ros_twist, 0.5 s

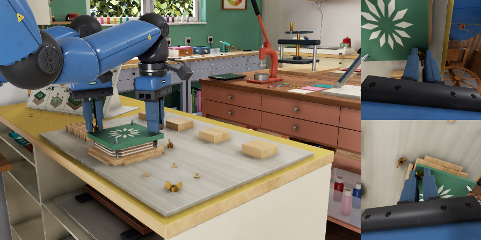R 561 -56 927, 0 0 -100, -88 -48 0, 14. L 454 53 926, 0 0 -100, -97 23 0, 14. Base. Camera 78 -758 1163, 60 76 -25, 78 -63 -2

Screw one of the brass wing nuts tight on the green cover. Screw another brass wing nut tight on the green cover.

right_twist: {linear: {x: 0.000, y: 0.000, z: 0.000}, angular: {x: 0.00, y: 0.00, z: -2.09}}
right_gripper: {position: 0.011}
left_twist: {linear: {x: 0.000, y: -0.002, z: 0.000}, angular: {x: 0.01, y: -0.01, z: -2.09}}
left_gripper: {position: 0.011}
cmd_vel: {linear: {x: 0.000, y: 0.000}, angular: {z: 0.000}}
